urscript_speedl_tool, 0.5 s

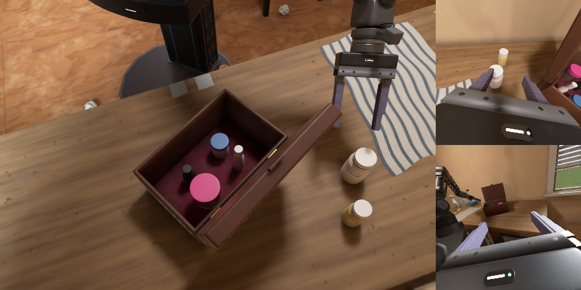R -728 469 757, 67 19 -72, -73 -2 -69, 110. L 259 627 349, -10 62 -78, -99 0 12, 73. Camera 791, -5 90 44, 100 6 0

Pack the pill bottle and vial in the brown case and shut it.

speedl(in_tool([0.000, 0.000, 0.001, 0.00, 0.00, 0.00]), a=5) # right
rq_move(0) # right
speedl(in_tool([-0.008, -0.062, 0.017, 0.09, -0.05, -0.10]), a=5) # left
rq_move(86) # left
